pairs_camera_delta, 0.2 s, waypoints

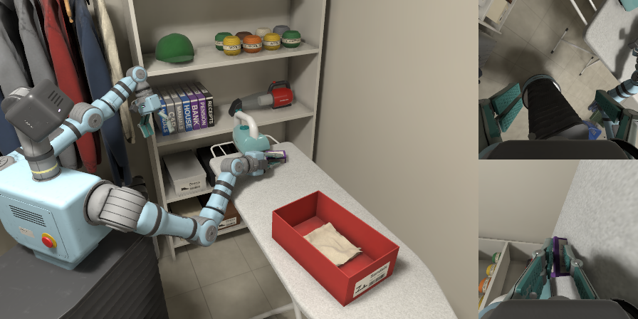R 140 0 1377, 71 -11 69, -2 99 17, 18. L -301 -97 1377, 31 90 30, 79 -7 -61, 120. Camera 1624, -3 -86 -52

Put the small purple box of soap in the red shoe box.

R: position x=-4 y=+4 z=-4 rotation rx=-0.4 ry=-0.1 rz=+0.1 grip=-1 | L: position x=+0 y=+0 z=+0
